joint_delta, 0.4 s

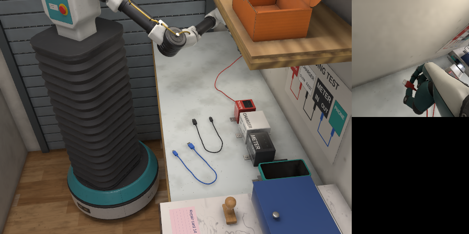R joints 7 51 84 14 -93 100, 373 -650 113, 12 -2 -99, -25 -97 -1, 5, tips 18 33 106, 19 59 108, 6 45 62, -10 44 55, -22 42 51. Torso joints 439. Base. Camera -977 -1160 907, 64 44 -63, 54 -84 -4

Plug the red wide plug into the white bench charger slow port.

R501499499499500500495t501507496i501492496m500499500r500500500l501500500 B501500453
